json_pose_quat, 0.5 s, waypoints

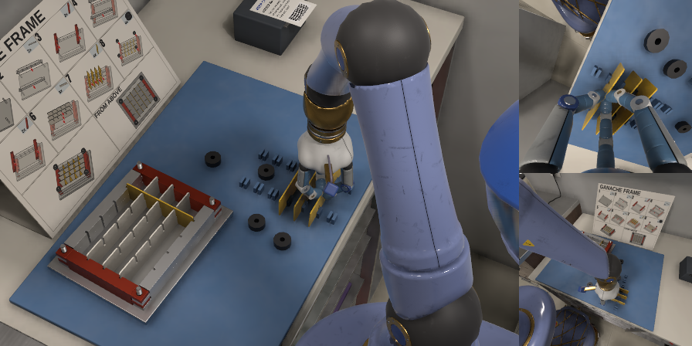R 321 -256 857, 0 0 -100, 100 1 0, 0, tips 0 -9 146, 6 4 146, -6 4 146. Base. Camera 6 505 1912, 31 -55 -78, -88 -48 -2
{"arm": {"position": [0.321, -0.256, 0.857], "rotation": [0.003, -0.702, -0.712, 0.000], "gripper": 0.000, "thumb": [0.000, -0.009, 0.146], "index": [0.006, 0.004, 0.146], "middle": [-0.006, 0.004, 0.146]}, "base": [0.000, 0.000, 0.000]}

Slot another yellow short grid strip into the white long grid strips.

{"arm": {"position": [0.330, -0.249, 0.918], "rotation": [0.001, -0.690, -0.724, 0.000], "thumb": [0.000, 0.002, 0.141], "index": [-0.007, -0.004, 0.138], "middle": [0.006, -0.004, 0.138]}}
